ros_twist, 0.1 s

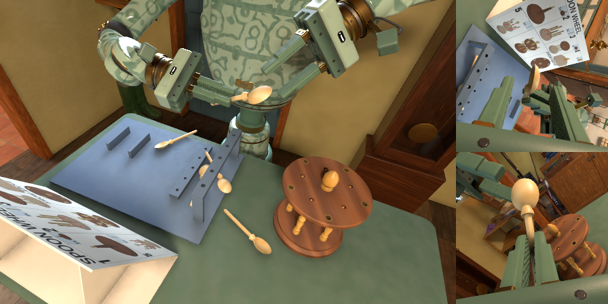R 446 67 325, -7 99 -11, 90 1 -44, 8. L 443 154 382, 55 -55 -63, 26 -60 75, 42. Camera 833 224 581, -68 -25 -69, -41 91 6

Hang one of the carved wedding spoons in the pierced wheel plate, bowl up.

right_twist: {linear: {x: 0.000, y: 0.000, z: 0.000}, angular: {x: 0.00, y: 0.00, z: 0.00}}
right_gripper: {position: 0.000}
left_twist: {linear: {x: 0.027, y: -0.050, z: -0.031}, angular: {x: 0.18, y: 0.19, z: 0.09}}
left_gripper: {position: 0.034}
